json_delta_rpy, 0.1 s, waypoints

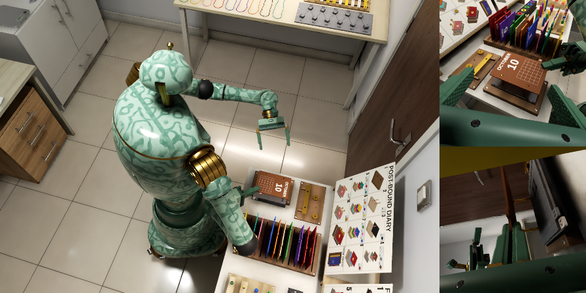R 280 -256 85, 99 -13 -5, -5 -5 -100, 3. L 433 -167 200, -38 -81 -45, -85 49 -18, 110. Base. Camera -187 -711 1521, 27 44 -86, 84 -55 -2

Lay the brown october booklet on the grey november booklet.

{"right": {"position": {"x": 0.3, "y": -0.1, "z": -5.4}, "rotation": {"roll": -0.2, "pitch": 0.3, "yaw": 0.2}, "grip": 0.00}, "left": {"position": {"x": 0.6, "y": -0.1, "z": -0.4}, "rotation": {"roll": -0.4, "pitch": 0.3, "yaw": 0.2}}, "base": {"forward": -0.1, "left": 0.0, "turn_left": 0.0}}
